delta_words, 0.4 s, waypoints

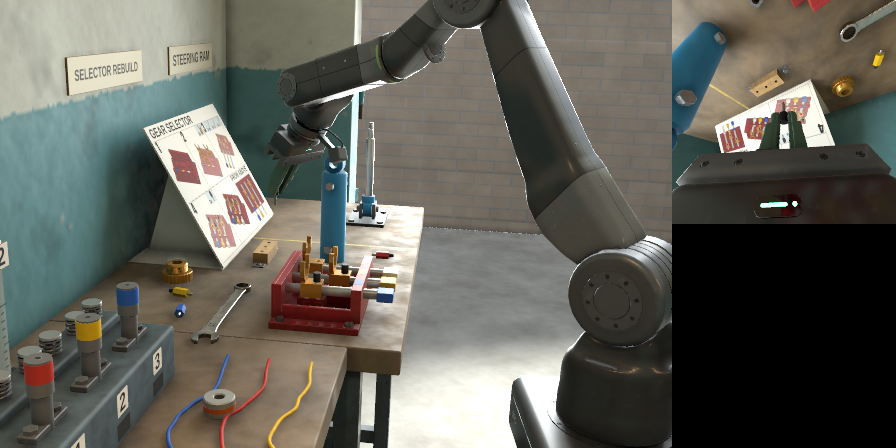R -102 313 1390, -40 86 31, -60 0 -80, 11. Base. Camera 477, 1 27 96, 100 -3 0

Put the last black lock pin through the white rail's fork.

R right 57 up 7 near 87 tipnear 1 ccw 18 close 11 B500500500
